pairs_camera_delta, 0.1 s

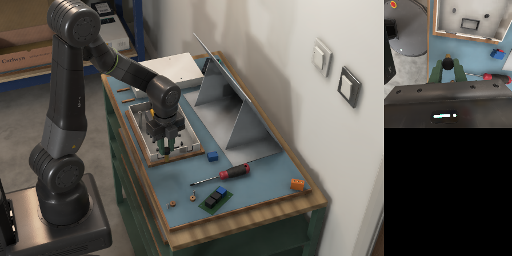R -80 65 1801, -1 75 66, 84 -36 41, 23. Base. Camera 1370, 1 -75 -66

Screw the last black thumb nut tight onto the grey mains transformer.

position x=-3 y=-27 z=+32 rotation rx=+0.6 ry=-17.8 rz=-15.3 grip=-6 | base forward=+0 left=+0 turn_left=+0.0
